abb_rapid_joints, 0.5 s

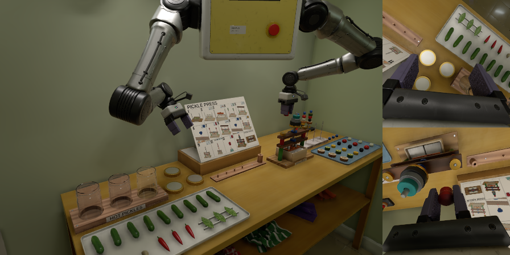R joints 29 68 -68 122 52 -71 25, 322 -336 286, 0 0 -100, -51 86 0, 26. L joints -41 21 1 135 53 -104 76, 93 214 279, -35 -51 -79, -84 55 2, 94. Torso joints 741. Base. Camera -874 232 594, 95 -5 -31, -5 -100 0
T_ROB_R: MoveAbsJ [29.1,68.4,-68.4,121.9,52.5,-71.3,24.8], vmax, fine, tool0;
T_ROB_R: g_MoveTo 25.7;
T_ROB_L: MoveAbsJ [-41.1,21.5,1.2,134.7,53.3,-104.0,76.3], vmax, fine, tool0;
T_ROB_L: g_MoveTo 94.0;
Set_torso [740.9];
Set_base [0.0,0.0,0.0];

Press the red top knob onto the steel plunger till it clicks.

T_ROB_R: MoveAbsJ [32.5,74.0,-65.0,116.2,62.4,-69.4,13.1], vmax, fine, tool0;
T_ROB_R: g_MoveTo 0.0;
Set_base [-0.1,0.1,0.0];
